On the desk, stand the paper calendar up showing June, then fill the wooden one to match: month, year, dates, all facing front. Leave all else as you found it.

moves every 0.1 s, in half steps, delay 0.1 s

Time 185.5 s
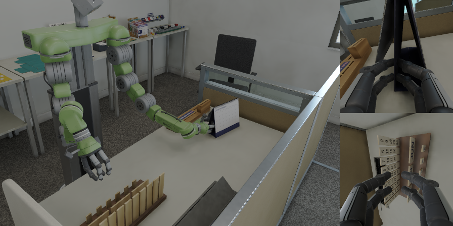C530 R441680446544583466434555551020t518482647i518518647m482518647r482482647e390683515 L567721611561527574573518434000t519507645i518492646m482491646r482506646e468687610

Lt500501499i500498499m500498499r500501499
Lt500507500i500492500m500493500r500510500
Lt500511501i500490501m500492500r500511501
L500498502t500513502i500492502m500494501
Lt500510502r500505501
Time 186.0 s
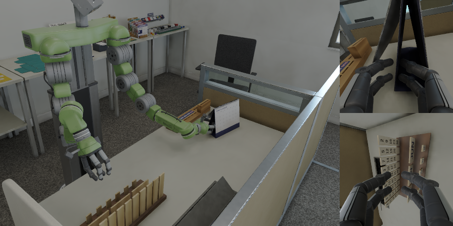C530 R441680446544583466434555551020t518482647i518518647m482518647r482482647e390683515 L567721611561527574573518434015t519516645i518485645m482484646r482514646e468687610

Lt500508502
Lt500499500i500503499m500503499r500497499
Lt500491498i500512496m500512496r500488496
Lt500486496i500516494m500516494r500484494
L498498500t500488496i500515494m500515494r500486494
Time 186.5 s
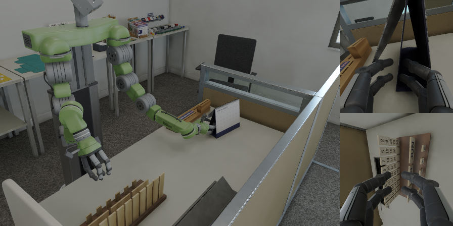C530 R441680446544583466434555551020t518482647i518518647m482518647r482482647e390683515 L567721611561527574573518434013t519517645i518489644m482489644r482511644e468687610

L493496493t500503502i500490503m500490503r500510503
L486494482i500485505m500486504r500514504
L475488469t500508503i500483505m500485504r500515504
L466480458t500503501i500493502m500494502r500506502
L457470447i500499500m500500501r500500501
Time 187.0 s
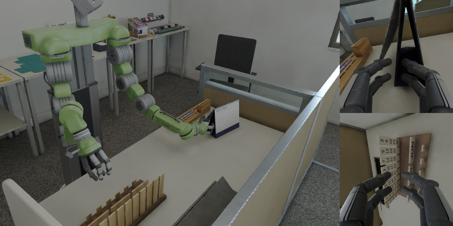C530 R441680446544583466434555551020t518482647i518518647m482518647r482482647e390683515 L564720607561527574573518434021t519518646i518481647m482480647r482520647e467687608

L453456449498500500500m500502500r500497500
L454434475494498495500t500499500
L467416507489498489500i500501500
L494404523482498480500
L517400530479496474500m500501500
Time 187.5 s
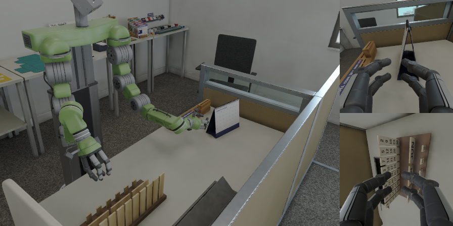C530 R441680445544583466434555551020t518482647i518518647m482518647r482482647e390683515 L554704599563528573573510433020t519518647i518481647m482481647r482518647e460686608

L527398531477496470500
L523400532479498470500
L516400536481498472500
L510398537481498472500
L506398539481498470500
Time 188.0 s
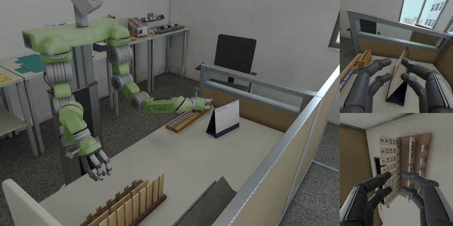C530 R441680445544583466434555551020t518482647i518518647m482518647r482482647e390683515 L560678607568526569573478436020t519518647i518482647m482482647r482518647e460685612

L502400542483498470500
L498402544485496472500
L492404543485496472500
L487404545485498472500
L488416541487498474500
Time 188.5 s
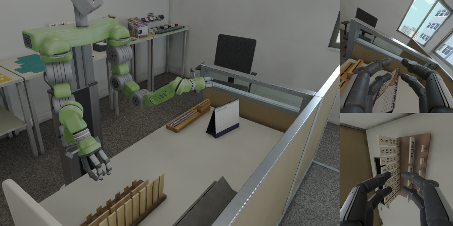C530 R441680446544583466434555551020t518482647i518518647m482518647r482482647e390683515 L560652618572518567565450443020t519518647i518482647m482482647r482518647e461682614

L491448527491498485500
hold
hold
hold
hold
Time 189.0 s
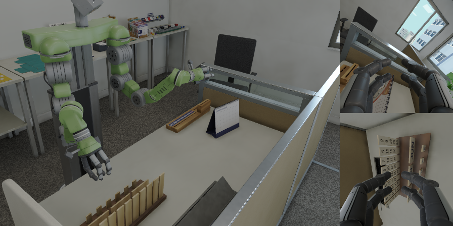C530 R441680446544583466434555551020t518482647i518518647m482518647r482482647e390683515 L558643622573515566561442446020t519518647i518482647m482482647r482518647e462681616

R496524483509500511500 L482508522500498500500
R495550465518500524500 L463518543500496500500
R495570455523500530500 L454522554500494500500
R495580455525500533500 L454520554500494500500
R495586455525500533500 L456522554500494500500
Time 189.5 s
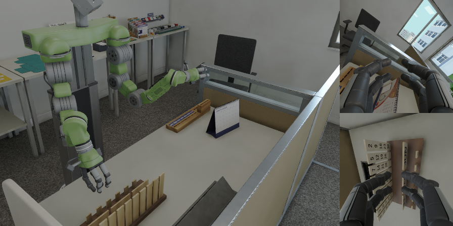C530 R440692439530593478426537557020t518482647i518518647m482518647r482482647e393679510 L551647630572515568562442447020t519518647i518482647m482482647r482518647e457684620

R496586457523500530500 L456522554500494500500
R497580466517500526500 L456522556500492500500
R497570474512500519500 L458520552500492500500
R496546483507500513500 L472514533
R497524494
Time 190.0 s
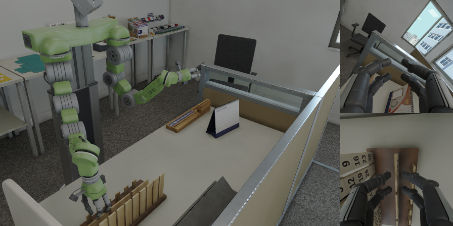C530 R438712430507600496421508560020t518482647i518518647m482518647r482482647e400671500 L540652643568515571564442450020t519518647i518482647m482482647r482518647e446690629

hold
R500502502
hold
hold
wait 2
R500498502
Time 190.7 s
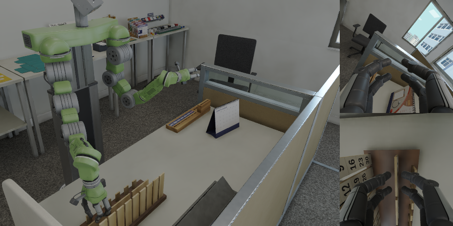C530 R438714429506600496421507560020t518482647i518518647m482518647r482482647e400670499 L540652643568515572565442451020t519518647i518482647m482482647r482518647e445690629

L500500504
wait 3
R498508502t500505500i500495500m500495500r500505500
R498518502
R498522502500502500500t500505500i500494500m500494500r500506500
R500518502t500505500i500494500m500494500r500506500
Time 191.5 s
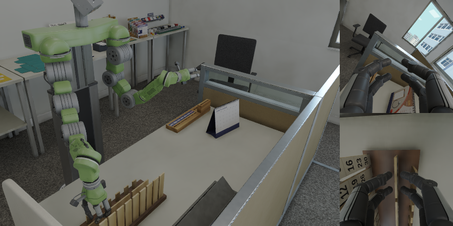C530 R438716429506600496421507560013t518486647i518515647m482515647r482485647e400671499 L540653644568515572565442451020t519518647i518482647m482482647r482518647e445690629

R500512502t500505500i500494500m500494500r500506500
Rt500505500i500494500m500494500r500506500
R500498502500500500500t500501500i500499500m500499500r500503500
Rt500506497i500491496m500491496r500509496
Rt500512494i500482491m500482491r500518491
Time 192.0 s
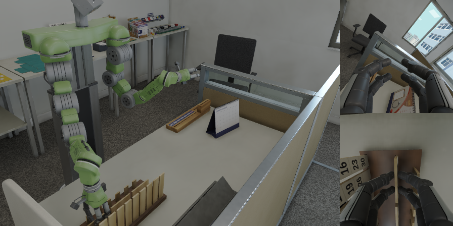C530 R438719429506600496421507561003t518490647i518510648m482510648r482490648e400671499 L540653644568515572565442451020t519518647i518482647m482482647r482518647e445690629

Rt500516491i500476486m500476486r500524486
Ri500477487m500477487r500522487
Rm500478488r500522488
R498494502i500478488
R498490502t500515493
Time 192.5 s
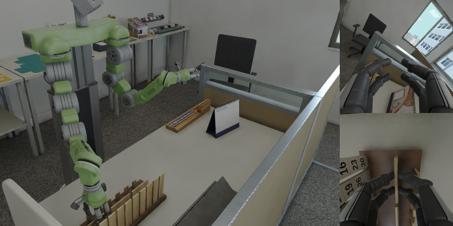C530 R438719429506600496421507561000t518492646i518508646m482508646r482492646e400671499 L540653644568515572565442451020t519518647i518482647m482482647r482518647e445690629

R500484502
R500476502
R497466506
R488452523500502500500
R484440541500504500500
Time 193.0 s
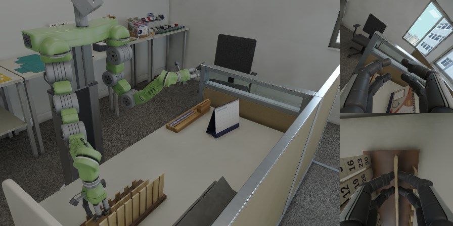C530 R438714429506600496421507561000t518492646i518508646m482508646r482492646e400670499 L540653644568515572565442451020t519518647i518482647m482482647r482518647e445690629

R503430553500508500500
R528424557502512500500
R550424559502516502500
R562424559502518502500
R569426557502518500500
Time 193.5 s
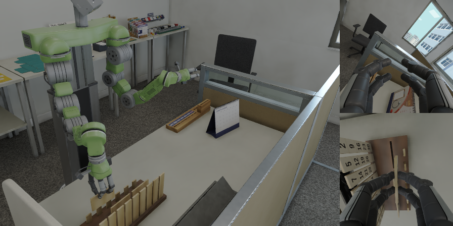C530 R443696442505600495428507569000t518492646i518508646m482508646r482492646e402667505 L540652644568515572565442451020t519518647i518482647m482482647r482518647e445690629

R567426557502516500500
R565424557500516500500 L498500502
R565424557500518500500
R567424557502518500500
R567426555502518500500
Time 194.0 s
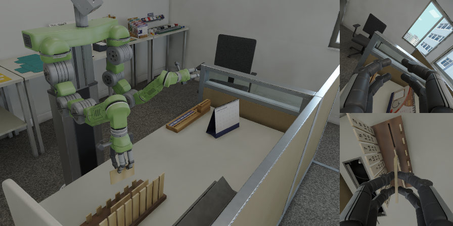C530 R461677457504600494440507579000t518492646i518508646m482508646r482492646e411649512 L540653644568515572565442451020t519518647i518482647m482482647r482518647e445690629

R565426555500516498500
R559432552500516498500
R537454534e518440516 Le502502498
R513482513
hold
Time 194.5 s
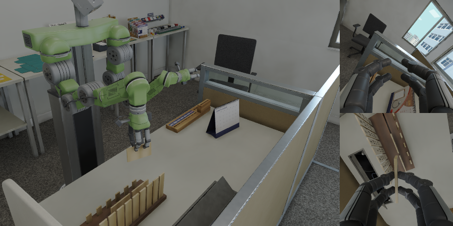C530 R475662468503600494450507586000t518492646i518508646m482508646r482492646e418631518 L540653644568515572565442451020t519518647i518482647m482482647r482518647e445691629

hold
hold
R498498502
R498498502
hold
hold
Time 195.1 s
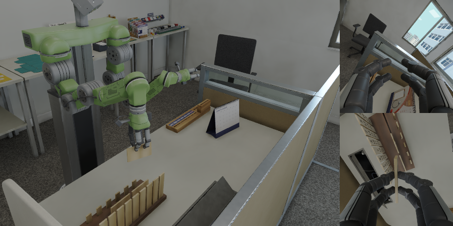C530 R475662468504600494449507586000t518492646i518508646m482508646r482492646e418630518 L540653644568515572565442451020t519518647i518482647m482482647r482518647e445691629

hold
B500503506
B501508516
B501514529
B501519540
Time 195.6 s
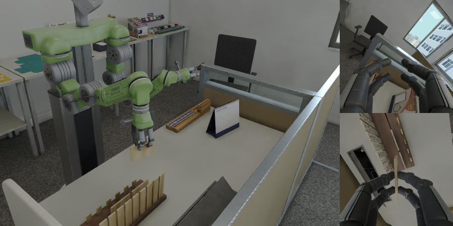C530 R479662471504600495447507584000t518492646i518508646m482508646r482492646e421630519 L540652649566515574566442452020t519518647i518482647m482482647r482518647e445691632

B501524551
B502528560
B502532567
B501535573
B501537578
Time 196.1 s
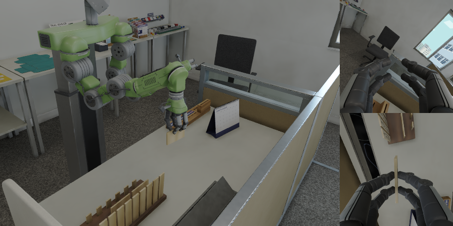C530 R515662505505600496431507572000t518492646i518508646m482508646r482492646e445630538 L538653692549515586575442467020t519518647i518482647m482482647r482518647e448691653

B501538581
R496496504498502500500 B501538582
B501538581
R496498500500500500500 B501537578
B501535573
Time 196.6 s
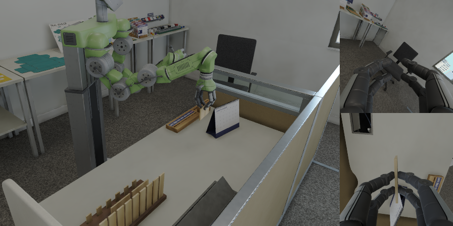C530 R551662564506600496413507549000t518492646i518508646m482508646r482492646e475630575 L519653750523515596581442490020t519518647i518482647m482482647r482518647e445691686

B501531566
B501527558
B501523548
B501518538
B501512527
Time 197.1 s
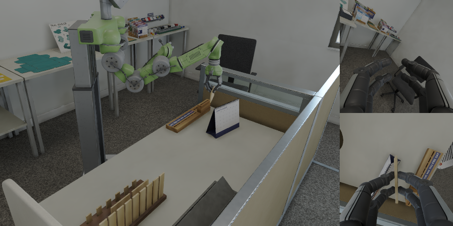C530 R565662613506600498405507530000t518492646i518508646m482508646r482492646e490630610 L495653787502515599581442508020t519518647i518482647m482482647r482518647e435691710

B501506514
hold
hold
hold
hold
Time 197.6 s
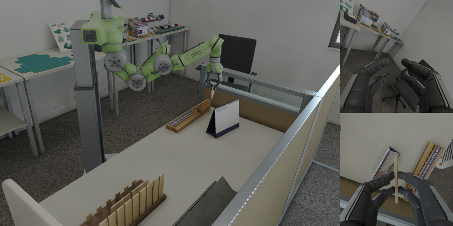C530 R567662621506600498404507526000t518492646i518508646m482508646r482492646e492630617 L490653792498515599581442510020t519518647i518482647m482482647r482518647e432691715

hold
hold
hold
hold
hold
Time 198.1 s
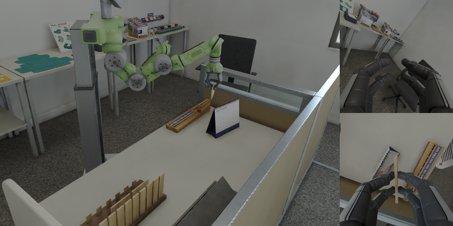C530 R567662621506600498404507526000t518492646i518508646m482508646r482492646e492630617 L490653793498515599581442510020t519518647i518482647m482482647r482518647e432691715

R499514534500508500500
R501530570500516500500
R500546595500520500500
R502554599500522498500
R502562599500522500500
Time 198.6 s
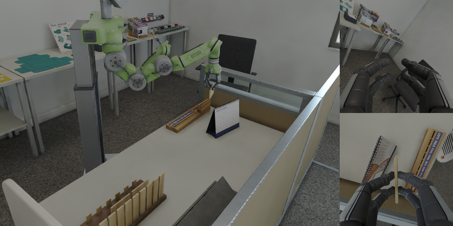C530 R568669635506600497407506537000t518492646i518508646m482508646r482492646e492633623 L490653792498515599581442510020t519518647i518482647m482482647r482518647e432691715

R502562597500522500500
R502560595500522498500
R500560595502522498500
R497562592502520498500
R493560586502518498500
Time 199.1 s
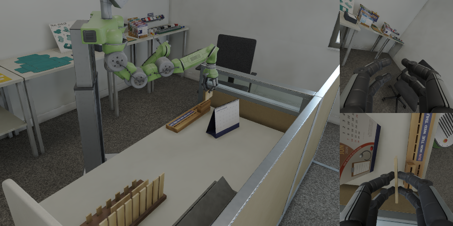C530 R568686661505600496416506554000t518492646i518508646m482508646r482492646e494639636 L490653793498515599581442510020t519518647i518482647m482482647r482518647e432691715

R485558573
R476550556500506498500
R478536534e490528517 Le502498500
R488518517e495516508
Re500506502
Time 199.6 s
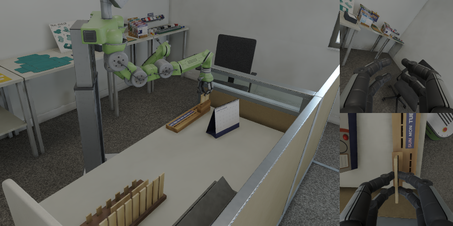C530 R565698676506600495421507561000t518492646i518508646m482508646r482492646e492645645 L490653793498515599581442511020t519518647i518482647m482482647r482518647e432691715

hold
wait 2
R496498498
hold
R498500498
R500504498502500502500
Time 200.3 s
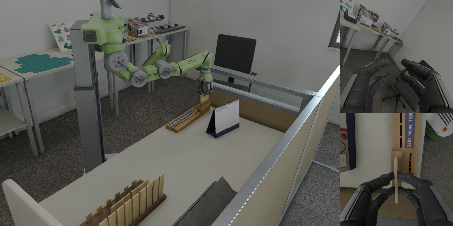C530 R564699676506600496421507561000t518492646i518508646m482508646r482492646e492646645 L490653793498515599581442510020t519518647i518482647m482482647r482518647e432691715

R500508496
R498508496500500502500
R498508498
R498506498
R496508498502500500500
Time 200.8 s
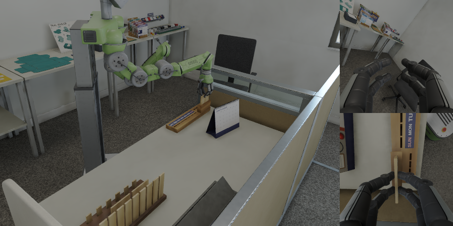C530 R565701676504600496421506561000t518492646i518508646m482508646r482492646e493646645 L490653793498515599581442510020t519518647i518482647m482482647r482518647e432691715

R496508498
R498510498
R498510498500500502500
R498510498
R498508498
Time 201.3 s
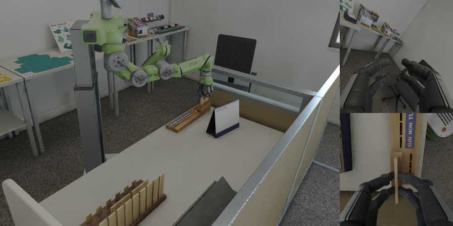C530 R565704676503600496421505561000t518492646i518508646m482508646r482492646e493648645 L490653793498515599581442510020t519518647i518482647m482482647r482518647e432691715

R498506498502500500500
hold
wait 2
Rt500509496i500486494m500486494r500514494
Rt500502499i500497499m500498499r500503499
Rt500499500i500501500m500501500r500499500
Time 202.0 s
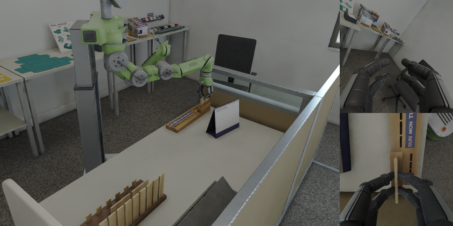C530 R565705676503600497421504561001t518492646i518508647m482508646r482492646e493648644 L490653793498515599581442510020t519518647i518482647m482482647r482518647e432691715

Rt500499500i500501500m500501500r500499500
Rt500498500i500501500m500501500r500498500
Rt500498500i500502500m500502500r500498500
Rt500492499i500508499m500508499r500492499
Rt500493500m500507500
Ri500506500r500494500
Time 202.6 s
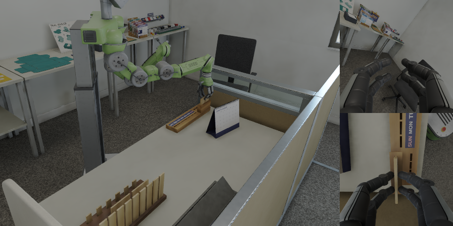C530 R565705676503600497421504561009t518487646i518512647m482512646r482488647e493648644 L490653793498515599581442510020t519518647i518482647m482482647r482518647e432691715

hold
hold
hold
R496492498
R496482498
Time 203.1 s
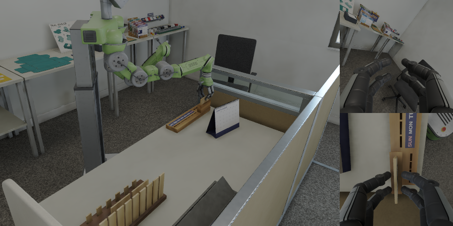C530 R565705676503600497421504561020t518482646i518518647m482517647r482482647e493648644 L490653793498515599581442510020t519518647i518482647m482482647r482518647e432691715

R498474498
R498464498
R491460485
R473464453500500498500
R456472421500500496500
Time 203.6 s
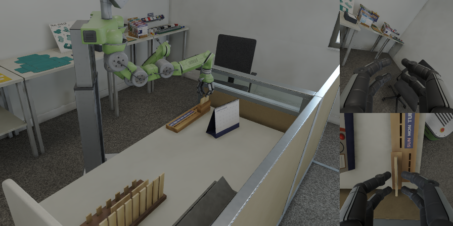C530 R565698675503600497421504561020t518482646i518518647m482517647r482482647e493645644 L490653793498515599581442510020t519518647i518482647m482482647r482518647e432691715

R446482402502500496500
R444490398502500498500
R444496398500500498500
R446496400500500498500e441534448 Le502498500
R446496400500500498500
